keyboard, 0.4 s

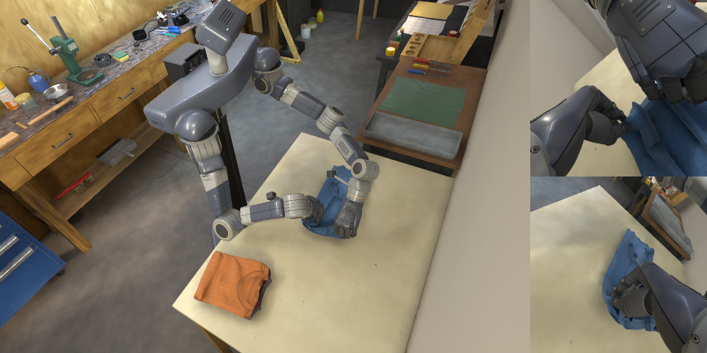R 51 978 652, -2 100 -4, 51 4 86, 0, tips 14 44 124, 22 53 126, 4 55 124, -12 48 121, -28 49 109. L 162 978 585, -5 100 -7, 51 9 86, 0, tips 16 -35 125, 22 -51 126, 2 -49 125, -13 -46 122, -28 -49 109. Base. Camera 1859, -8 75 66, 99 10 0

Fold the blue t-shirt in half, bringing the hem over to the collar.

R> d16 r35 w28 k2 j1 L> d15 r36 w28 k2 j1
